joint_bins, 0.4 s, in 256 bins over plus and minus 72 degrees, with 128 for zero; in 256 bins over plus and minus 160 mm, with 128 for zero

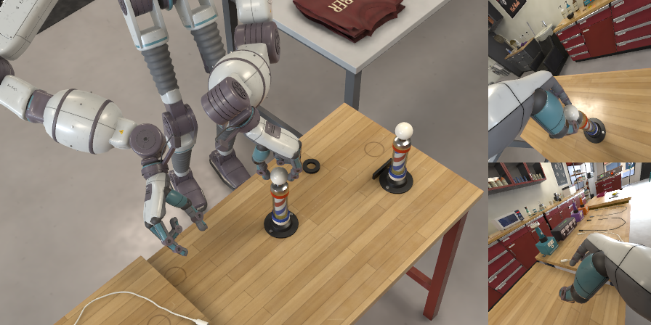R joints 47 60 -52 110 -5 -58 147, 741 -362 145, 68 36 -64, 47 -88 0, 38, tips 21 18 153, 21 98 155, 9 54 93. L joints 57 -15 -34 83 148 115 -106, 742 -110 212, 0 0 -100, -60 -80 0, 22, tips 22 -26 153, 23 -84 155, 9 -54 89. Torso joints 486. Base. Camera 1676 -664 1565, -57 28 -77, 51 86 -6

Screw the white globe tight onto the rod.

128 128 128 128 128 128 128 81 128 128 128 128 128 128 128 128 128 130 144 115 142 156 116 111 16 128 128 128 128 128 128 128 128 125 127 128 128 128
